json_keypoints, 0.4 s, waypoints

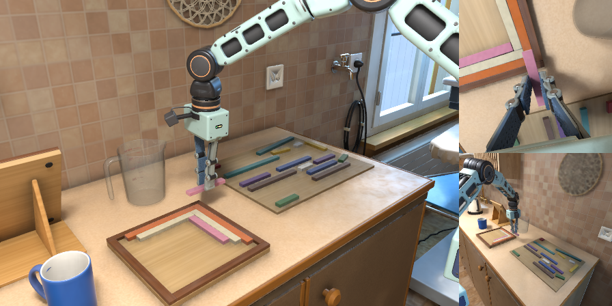R 625 170 88, 6 0 -100, 98 -20 6, 17. Base. Camera 38 783 513, 59 -71 -39, -77 -64 -1
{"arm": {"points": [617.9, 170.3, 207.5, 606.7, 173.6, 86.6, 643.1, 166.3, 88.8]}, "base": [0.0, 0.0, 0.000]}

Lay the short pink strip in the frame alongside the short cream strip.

{"arm": {"points": [605.0, 264.0, 195.2, 596.2, 266.9, 74.4, 628.0, 261.2, 76.3]}}
